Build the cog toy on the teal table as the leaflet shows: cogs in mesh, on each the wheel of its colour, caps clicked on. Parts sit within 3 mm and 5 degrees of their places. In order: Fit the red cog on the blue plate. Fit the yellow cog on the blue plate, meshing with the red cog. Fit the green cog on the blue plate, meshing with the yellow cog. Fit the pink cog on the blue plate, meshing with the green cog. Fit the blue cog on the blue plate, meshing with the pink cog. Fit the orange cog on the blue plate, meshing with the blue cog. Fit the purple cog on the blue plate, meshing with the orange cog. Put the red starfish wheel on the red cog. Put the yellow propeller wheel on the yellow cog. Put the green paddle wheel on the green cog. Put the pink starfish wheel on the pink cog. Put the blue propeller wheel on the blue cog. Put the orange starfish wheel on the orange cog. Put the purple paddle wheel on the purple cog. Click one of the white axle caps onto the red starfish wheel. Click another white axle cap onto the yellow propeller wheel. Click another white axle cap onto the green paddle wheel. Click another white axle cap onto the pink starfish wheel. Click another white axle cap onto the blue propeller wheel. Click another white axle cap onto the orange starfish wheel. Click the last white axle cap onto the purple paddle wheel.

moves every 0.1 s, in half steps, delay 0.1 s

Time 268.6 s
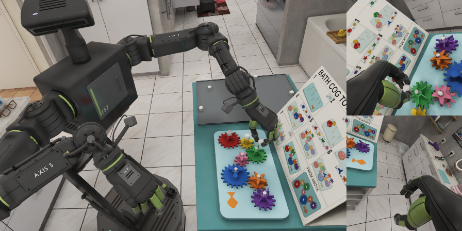C540 R467639332500600501582501442045t515517624i524576625m507577625r490540566l478539559e381603307 L556662396500600500422500562011t515467624i524441625m506441624r490458556l478458551e521603486

L498498503
hold
L499498504
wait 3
L492498501
L484500498
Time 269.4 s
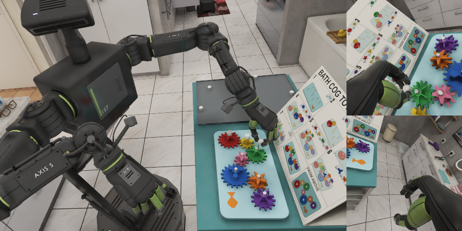C540 R467639332500600501582501442045t515517624i524576625m507577625r490540566l478539559e381604307 L556662396500600500422500562011t515467624i524441625m506441624r490458556l478458551e521603487

L482506496
L487512497
L492516501
L496516502
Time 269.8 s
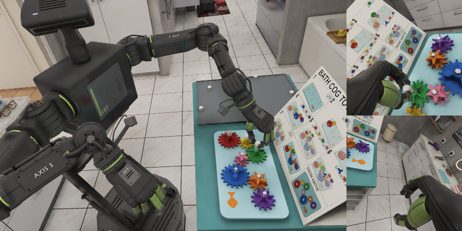C540 R467639332500600501582501442045t515517624i524576625m507577625r490540566l478539559e381604307 L553663395500600500422500562011t515467624i524441625m506441624r490458556l478458551e521604486

L499516502
L500514503
L499508504
hold
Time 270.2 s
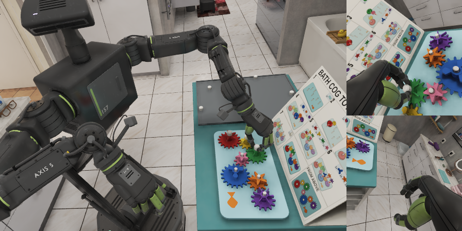C540 R467639332500600501582501442045t515517624i524576625m507577625r490540566l478539559e381604307 L553667395500600500422500562011t515467624i524441625m506441624r490458556l478458551e521606486

hold
L499498502t502478492i498513495m500509496r500499500
Lt503470487i497518493m500513494
L499502502t504469486e500494497
